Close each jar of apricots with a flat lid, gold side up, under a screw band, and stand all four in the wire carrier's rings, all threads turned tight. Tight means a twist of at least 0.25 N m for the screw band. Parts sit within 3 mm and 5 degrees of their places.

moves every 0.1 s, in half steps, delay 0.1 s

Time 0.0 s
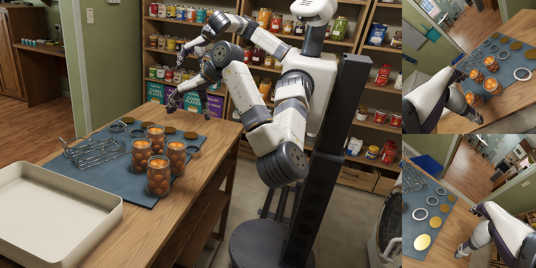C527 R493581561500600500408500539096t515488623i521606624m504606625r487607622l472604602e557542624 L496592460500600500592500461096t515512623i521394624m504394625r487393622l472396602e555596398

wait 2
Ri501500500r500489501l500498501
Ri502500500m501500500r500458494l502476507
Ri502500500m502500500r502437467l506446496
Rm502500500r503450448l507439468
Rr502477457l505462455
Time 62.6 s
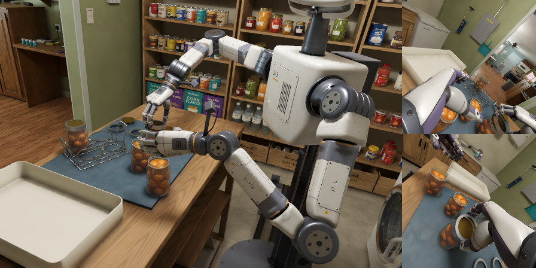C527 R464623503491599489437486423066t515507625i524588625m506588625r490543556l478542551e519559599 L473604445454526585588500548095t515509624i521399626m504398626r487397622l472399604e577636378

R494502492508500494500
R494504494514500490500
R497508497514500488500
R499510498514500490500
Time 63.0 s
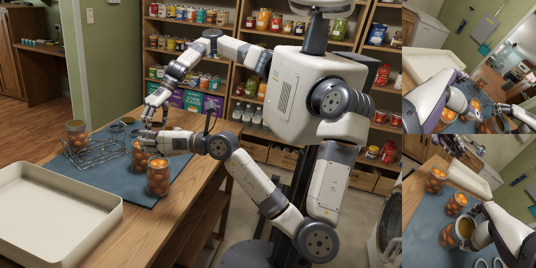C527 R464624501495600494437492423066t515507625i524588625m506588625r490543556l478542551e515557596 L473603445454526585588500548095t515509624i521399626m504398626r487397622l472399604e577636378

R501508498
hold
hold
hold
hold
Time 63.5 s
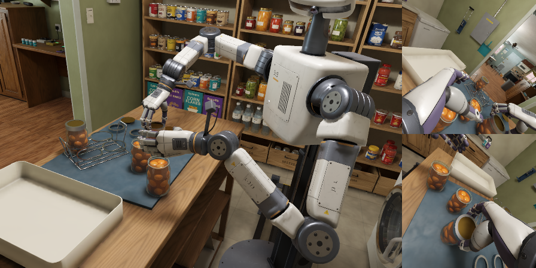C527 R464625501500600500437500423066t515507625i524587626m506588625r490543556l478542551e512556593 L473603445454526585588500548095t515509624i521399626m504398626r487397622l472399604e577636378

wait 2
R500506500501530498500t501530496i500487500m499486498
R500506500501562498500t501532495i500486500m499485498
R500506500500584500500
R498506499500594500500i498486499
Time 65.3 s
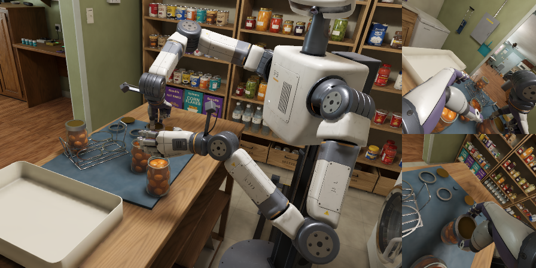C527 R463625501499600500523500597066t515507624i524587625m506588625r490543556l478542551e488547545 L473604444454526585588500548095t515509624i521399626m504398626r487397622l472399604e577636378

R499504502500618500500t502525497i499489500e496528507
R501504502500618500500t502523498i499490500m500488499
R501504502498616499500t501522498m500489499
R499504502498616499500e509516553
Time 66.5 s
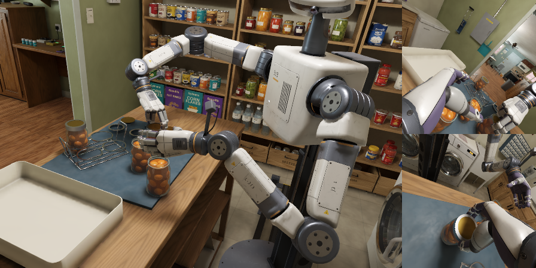C527 R464626501500600500569500427068t515506624i524588625m506589625r490543556l478542551e496555572 L473603445454526585588500548095t515509624i521399626m504398626r487397622l472399604e577636378

Rt500492500i500508500m500508500r500499501l500499501
Rt500492500i500506500m500505500r500499502
Rt500495500r500498506l500499504
Ri499500500r500499504l500499504
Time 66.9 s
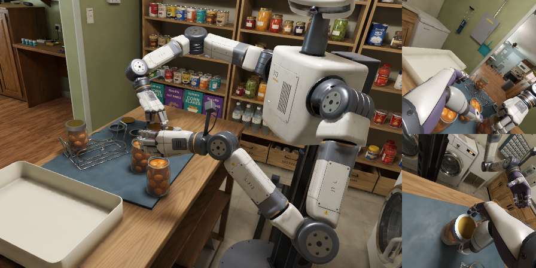C527 R463626501500600500569500427083t515497624i524596625m506595625r490542557l478541552e496555573 L473603445454526585588500548095t515509624i521399626m504398626r487397622l472399604e577636378

R500500500500486500500t500501500l501499506
R500500500500452500500r500498503
R500502500500418500500r500498503l501499504
R499502498500398500500r500499503l500500502
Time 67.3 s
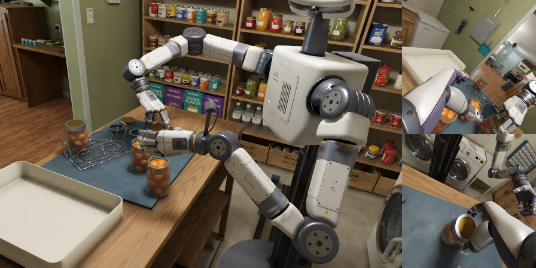C527 R464626502500600500583500444083t515498624i524595625m506595625r490540563l479539558e495555569 L473603445454526585588500548095t515509624i521399626m504398626r487397622l472399604e577636378

R499500498500388500500l500500501
R500500500500384500500r500501501
R502500501502384501500r500501501e484484430
R500498500502384501500r500501501
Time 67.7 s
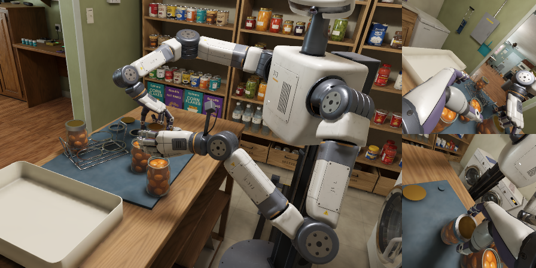C527 R463627501500600499598500521083t515498624i524595625m506595625r490540565l479539559e488556554 L473604444454526585588500548095t515509624i521399626m504398626r487397622l472399604e577636378

R500498500502384501500
R500500500502382501500
R499500502502384501500
R499500502500386500500e506468506
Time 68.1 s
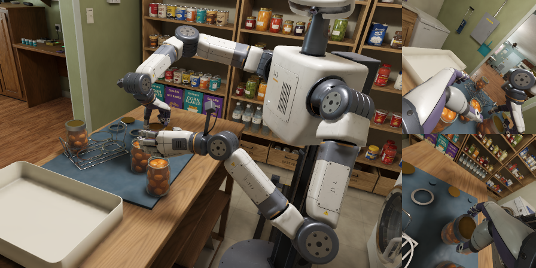C527 R463626501500600500550500587083t515498624i524595625m506595625r490540566l479539559e487552545 L473604444454526585588500548095t515509624i521399626m504398626r487397622l472399604e577636378

R500500500500386500500
R502500501500384500500
R500500500500384500500
R500500500500386500500e522470553
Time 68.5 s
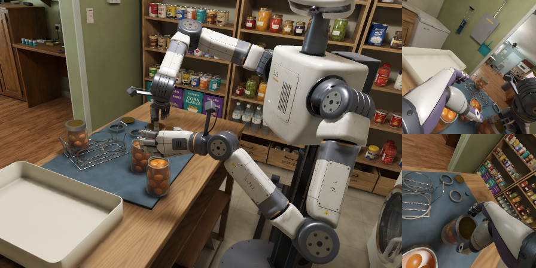C527 R464626501500600500469500595083t515498624i524595625m506595625r490540566l479539559e489546549 L473604444454526585588500548095t515509624i521399626m504398626r487397622l472399604e577636378

R500500500500386500500
R500498500500384500500
R502500501500386500500e541514605
R500500500500386500500e550530616
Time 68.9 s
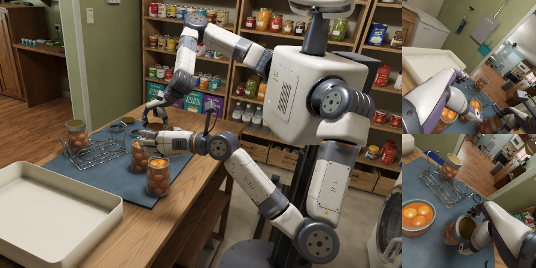C527 R464626501500600500409500542083t515498624i524595625m506595625r490540566l479539559e494541562 L473603444454526585588500548095t515509624i521399626m504398626r487397622l472399604e577636378

R499500502498388499500e559546614
R498500501498396501500
R498500501498420501500e545538566
R498498501498458501500
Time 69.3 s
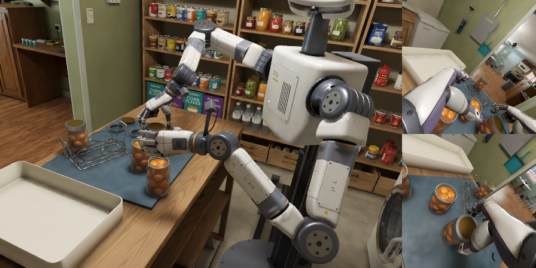C527 R464626501500600501406500466083t515498624i524595625m506595625r490540566l479539559e505548584 L473603445454526585588500548095t515509624i521399626m504398626r487397622l472399604e577636378

hold
R498500501500498500500
R498502501500500500500
hold
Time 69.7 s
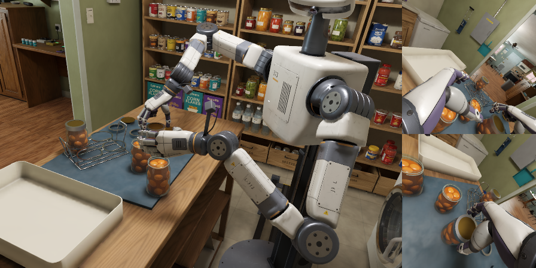C527 R464626501500600500411500455083t515498624i524595625m506595625r490540566l479539559e508551588 L473604444454526585588500548095t515509624i521399626m504398626r487397622l472399604e577636378

R500500500
hold
hold
R500500500501500498500t500504500i500496500m500496500
Rt500507500i500497500m500497500
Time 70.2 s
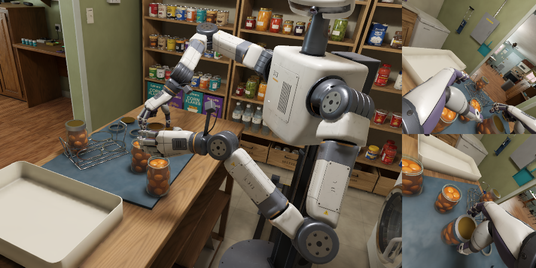C527 R464626501500600500410500456083t515498624i524595625m506595625r490540566l479539559e508551588 L473604444454526585588500548095t515509624i521399626m504398626r487397622l472399604e577636378

Rt501514501i500493501m500493500r500500499l500500499
Rt500505500i500495500r500500501l500500501
Rt500499500m500495500r500500501
Rt500499500i500502500m500499500l500500501
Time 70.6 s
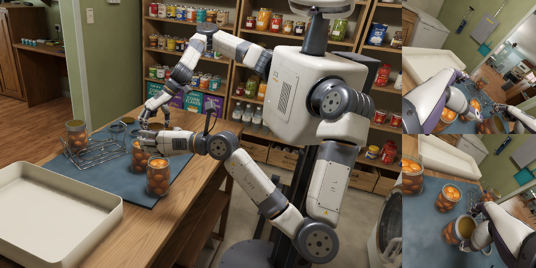C527 R464626501501600500410501456069t515505625i523589626m506589625r490540565l479539559e508551588 L473603445454526585588500548095t515509624i521399626m504398626r487397622l472399604e577636378

Rt501517499i500495500m500492499r500500498l500500498
Rt502534496i499486500m500486498r500500497
R500500500500502500500t503543492i499481499m500481497l501500497
R500502500500530500500t503540492r500500497l501501497
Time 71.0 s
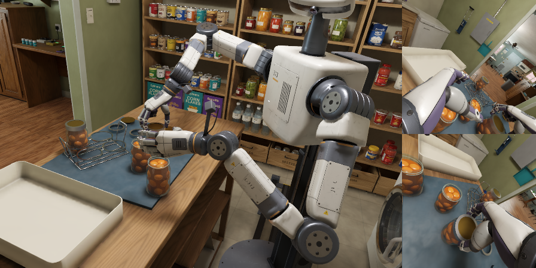C527 R464626501501600500410501456066t515507624i524588626m506588625r490540564l478539558e508551588 L473603445454526585588500548095t515509624i521399626m504398626r487397622l472399604e577636378

R498502499500566500500t503542491i498480498m499478496r500500497
R498502499500594500500t503541491l501500498
R498502499500608500500t503538492i498481498m499479496r500500497l500500498e439496410
R498502499502614501500t502535493i498483499m500481497l500500498
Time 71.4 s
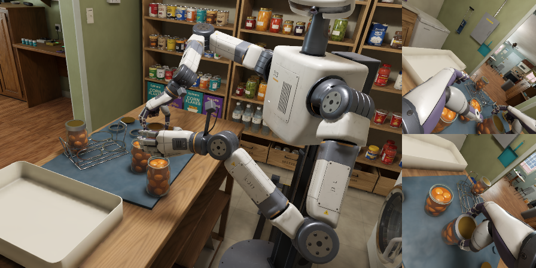C527 R464626501501600499400501494065t515508625i524587626m506588625r490540561l479540555e503552582 L473603445454526585588500548095t515509624i521399626m504398626r487397622l472399604e577636378

R500502500502616501500t502532494i499485499m501483497r500500497l500500498
R500502500502616499500t502529496i499487500m501485498l500501498
R500504500501616498500t501526497i499489500m500486498r499501498l500501498e465500408
R502504501501616498500t501523498i498490500m500488499e476476413
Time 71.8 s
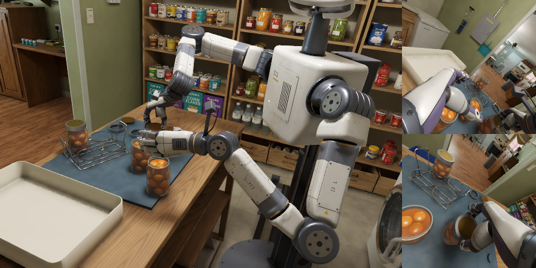C527 R463627501500600499428500569066t515507624i524587626m506588625r491540558l479540553e492553562 L473604444454526585588500548095t515509624i521399626m504398626r487397622l472399604e577636378

R502504501501616498500t501522498i498490500l500501499e485466420
R500504500501616498500t501524498r500502499e489486440
R500504500500616500500t502528497i499487500m500485498
R500504500500616500500t502534495i499484499m500482497e495508475
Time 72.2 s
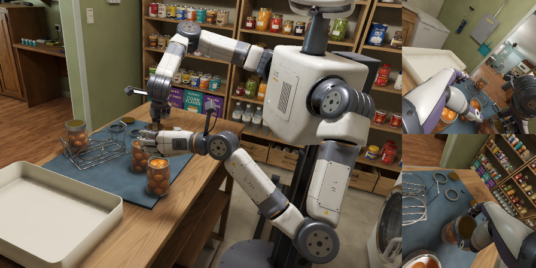C527 R464627501500600500502500600066t515507624i524588626m506588625r490541557l478542551e488549547 L473604444454526585588500548095t515509624i521399626m504398626r487397622l472399604e577636378

R499504502498616499500t502537493i498482498m499480496
R500504500498616499500t502538492e499514510
R500504500498614499500t503537493i498483499
R500504500500616500500t503536494i498484499m500482497
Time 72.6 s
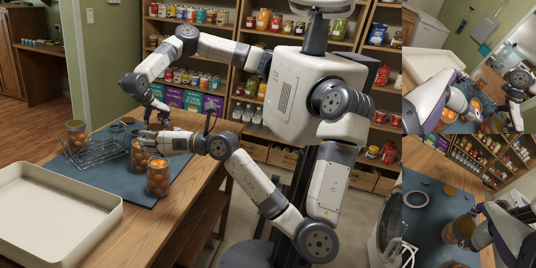C527 R464627501500600500581500558065t515508624i524587625m506587625r490543556l478542551e487552547 L473603444454526585588500548095t515509624i521399626m504398626r487397622l472399604e577636378

R499504502500616500500t502532495i498485499m501483497
R499504502498608499500t501529496i498487500m501485498
R499504502498598501500t503526497i498488500m500486498
R499504502500564500500t505524498i498489500m500487499
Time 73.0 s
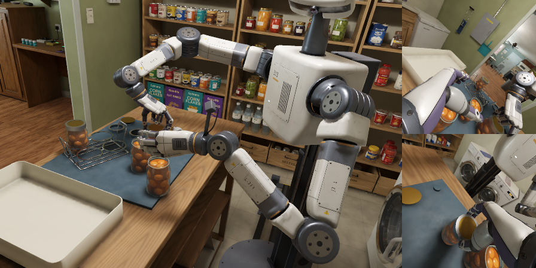C527 R464627501500600501600500491065t513507624i524587625m506588625r490543556l478542551e489555556 L473604444454526585588500548095t515509624i521399626m504398626r487397622l472399604e577636378

R498504501500528500500t506522498i498490500m500487498
R498504499t506525497i498489499m500486498
Rt506529496i498487499m500484497
Rt506534495i498484499m500481497
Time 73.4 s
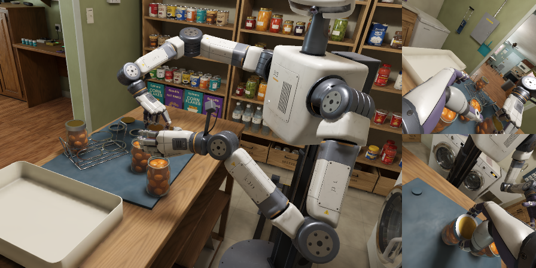C527 R464627501501600501593500463066t514507624i524587626m506588625r490543556l478542551e491555562 L473604444454526585588500548095t515509624i521399626m504398626r487397622l472399604e577636378

R499492502m500482497
R499478502499498502500t505533495
R498476499499474502500t504533495i498485499m500483497
R501482498499444502500
